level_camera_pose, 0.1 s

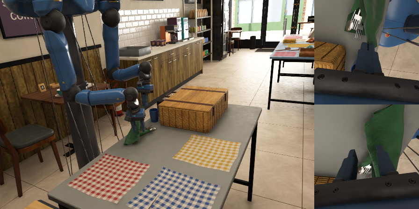R -144 582 1212, 8 98 18, -98 5 18, 40. L -113 500 1383, -10 98 -18, -87 1 49, 2. Base. Camera 1451, -3 34 94, 100 7 0
R464646553508598518402505518040 L472625596490598482413501549002 B500500500

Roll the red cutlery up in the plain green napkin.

R464646554510597520405503531040 L472625596491598482413501549000
